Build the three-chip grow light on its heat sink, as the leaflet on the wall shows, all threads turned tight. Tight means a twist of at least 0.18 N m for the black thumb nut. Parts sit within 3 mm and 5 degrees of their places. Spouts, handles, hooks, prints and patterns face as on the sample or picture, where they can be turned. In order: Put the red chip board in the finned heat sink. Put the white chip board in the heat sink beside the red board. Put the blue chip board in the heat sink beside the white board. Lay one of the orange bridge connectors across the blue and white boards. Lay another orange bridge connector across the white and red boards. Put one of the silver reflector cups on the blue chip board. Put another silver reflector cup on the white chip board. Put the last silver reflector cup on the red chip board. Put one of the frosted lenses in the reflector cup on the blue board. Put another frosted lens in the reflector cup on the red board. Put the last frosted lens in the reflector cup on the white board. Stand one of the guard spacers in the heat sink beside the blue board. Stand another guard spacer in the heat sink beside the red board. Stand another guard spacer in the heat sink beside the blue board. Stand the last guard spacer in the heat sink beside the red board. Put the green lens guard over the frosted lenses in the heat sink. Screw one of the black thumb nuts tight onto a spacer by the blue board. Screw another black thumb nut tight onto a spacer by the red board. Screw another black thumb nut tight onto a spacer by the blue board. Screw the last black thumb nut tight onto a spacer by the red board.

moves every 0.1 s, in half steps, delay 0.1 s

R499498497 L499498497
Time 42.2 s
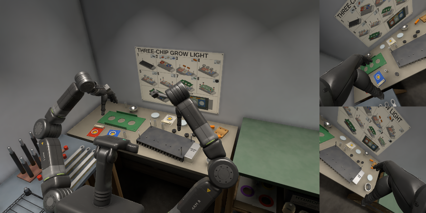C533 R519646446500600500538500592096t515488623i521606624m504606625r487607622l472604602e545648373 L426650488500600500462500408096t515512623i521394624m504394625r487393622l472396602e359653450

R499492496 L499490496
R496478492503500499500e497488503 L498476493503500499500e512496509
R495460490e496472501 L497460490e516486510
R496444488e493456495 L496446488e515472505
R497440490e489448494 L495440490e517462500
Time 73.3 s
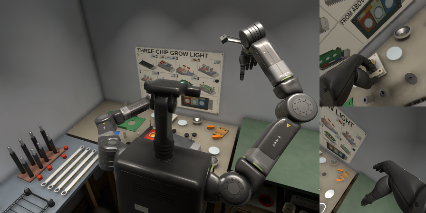C533 R589607478500600500538500592096t515488623i521606624m504606625r487607622l472604602e607607398 L497711541500600500446500416011t515467624i524441625m507440625r490460560l479460555e420668474

L501482481500540500500r500499497l500499498e488488498
L501490481500542500500
L502490482500542500500
L502494482500542500500r499499499l500499498
L502494482500540500500
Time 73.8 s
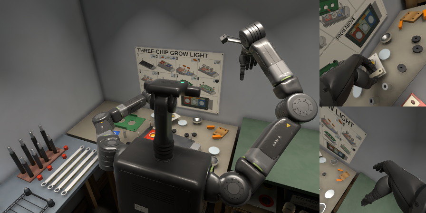C533 R589607478500600500538500592096t515488623i521606624m504606625r487607622l472604602e607607398 L498707537500600500420500440011t515467624i524441625m506440625r490459557l478459552e418665474

L503494480500540500500
L501494479500542500500r500499499
L501494479501542498500
L502494482500542500500
L502494482500540500500
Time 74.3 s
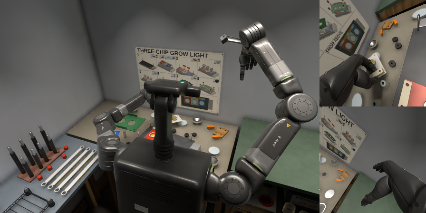C533 R589607478500600500538500592096t515488623i521606624m504606625r487607622l472604602e607607398 L498707533500600500404500471011t515467624i524441625m506440625r490457556l478459551e419667474

L502494482500540500500
L501494479500540500500
L503494480500542500500
L502492482500540500500
L503494480500542500500
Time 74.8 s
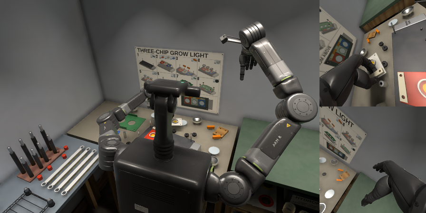C533 R589607478500600500538500592096t515488623i521606624m504606625r487607622l472604602e607607398 L498706529500600500400500506011t515467624i524441625m506440625r490457556l478459551e424667476

L501494479500540500500e526490510
L501494479500540500500
L501494481500540500500
L502494482500542500500
L502494482500542500500
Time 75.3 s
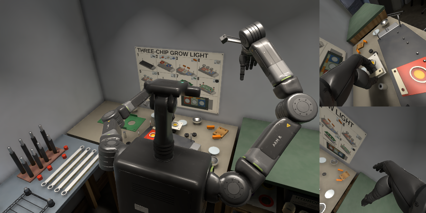C533 R589607478500600500538500592096t515488623i521606624m504606625r487607622l472604602e607607398 L499705524500600500408500540011t515467624i524441625m506440625r490457556l478459551e430666477

L502494482500540500500
L501494481500540500500
L501494479502540501500
L501494479502540501500
L503494480499542502500
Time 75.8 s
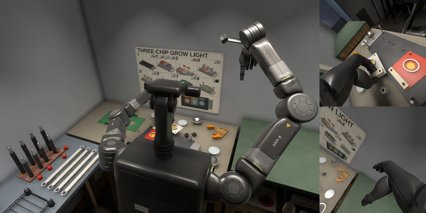C533 R589607478500600500538500592096t515488623i521606624m504606625r487607622l472604602e607607398 L499704520501600501428500570011t515467624i524441625m506440625r490457556l478459551e438664479

L502494482499542502500
L502494482500540500500
L501494481500540500500
L501494479500540500500e529486502
L501494479500540500500e526478505
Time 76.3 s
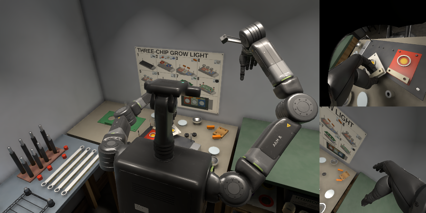C533 R589607478500600500538500592096t515488623i521606624m504606625r487607622l472604602e607607398 L500703516500600500457500590011t515467624i524441625m506440625r490457556l478459551e446662480

L501494479500540500500e522472504
L501494479500542500500e522470504
L502494482500542500500e523468502
L501494481500540500500e522468504
L501494481500540500500e521468501
